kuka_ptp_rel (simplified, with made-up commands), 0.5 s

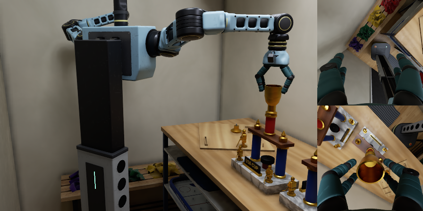R joints 72 142 -78 94 -75 89 43, 72 -667 343, 1 0 -100, 0 100 0, 58, tips 19 -37 130, 19 37 131, -19 37 131, -19 -37 131. L joints 116 66 -90 122 -68 105 -32, 368 241 420, 0 0 -100, 0 -100 0, 112, tips 19 66 131, 19 -66 131, -19 -66 131, -19 66 131. Torso joints 864. Base. Camera -1031 -885 534, 82 52 -23, 54 -84 -1

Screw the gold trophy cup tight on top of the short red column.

R: PTP_REL {A1 3.88, A2 -1.00, A3 0.44, A4 -0.04, A5 -3.36, A6 3.26, A7 -61.54}
R: GRIP(58.7)
